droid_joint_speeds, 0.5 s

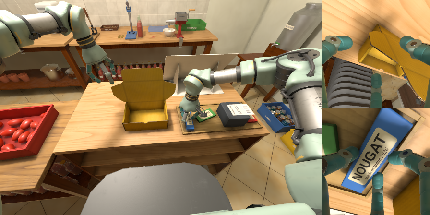R joints 100 34 -119 101 -107 77 136, 501 -184 892, 0 0 -100, 7 100 0, 41, tips 0 -36 147, 22 14 145, -19 14 145. L joints 113 25 -117 58 -85 99 -30, 627 200 1084, -1 -17 -98, 90 -44 7, 75, tips 0 45 146, 39 -23 146, -39 -23 146. Torso joints 379. Base. Camera 108 -8 1413, 68 -6 -73, -9 -100 0

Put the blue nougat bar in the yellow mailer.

[0.28, -0.14, 0.05, -0.01, 0.24, 0.17, -0.75, 0.81, 0.000, 0.000, 0.000, 0.006, -0.001, 0.002, -0.006, -0.004, 0.002, 0.00, -0.01, 0.00, -0.01, 0.00, 0.00, -0.01, 0.48, 0.000, 0.000, 0.000, 0.000, 0.000, 0.000, 0.000, 0.000, 0.000, 0.000, 0.000, 0.000, 0.000]
